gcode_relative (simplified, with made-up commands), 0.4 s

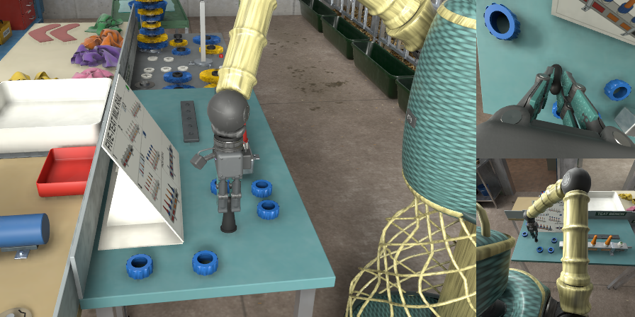R 645 148 81, -1 0 -100, 13 -99 0, 17. Base. Camera 639 1053 717, -1 -87 -50, -100 1 2

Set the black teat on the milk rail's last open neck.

G91 G1 X10.3 Y-55.9 Z44.7 A-0.8 B-0.1 C0.0 S13.6
